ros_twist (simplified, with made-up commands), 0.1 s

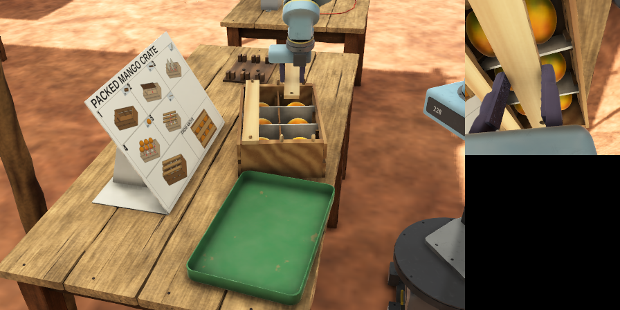R 537 -176 163, -8 -15 -99, -89 46 0, 37. Camera 1093 902 708, -27 -80 -54, -94 35 -4

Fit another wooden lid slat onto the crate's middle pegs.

twist: {linear: {x: 0.168, y: 0.220, z: -0.033}, angular: {x: 0.00, y: 0.00, z: 0.11}}
gripper: {position: 0.001}
